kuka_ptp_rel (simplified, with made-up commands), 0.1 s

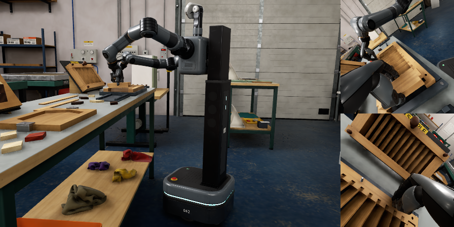R joints 66 12 -55 69 42 -72 40, 665 101 910, -9 -3 -100, 91 39 -10, 0, tips 16 39 123, 24 49 124, 6 49 124, -13 41 61. L joints 70 105 -80 116 135 -52 -58, 460 328 932, -7 -2 -100, -37 93 1, 38, tips 16 -20 124, 26 -74 125, 6 -75 124, -14 -43 56. Torso joints 618. Base. Camera -727 1844 1051, 46 -87 -17, -88 -47 2

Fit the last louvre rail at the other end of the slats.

R: PTP_REL {A1 -0.11, A2 -0.01, A3 -0.05, A4 -0.11, A5 -0.03, A6 0.17, A7 -0.06}
L: PTP_REL {A1 -0.12, A2 -0.33, A3 -0.05, A4 -0.32, A5 -0.07, A6 0.08, A7 -0.09}
L: GRIP(23.6)
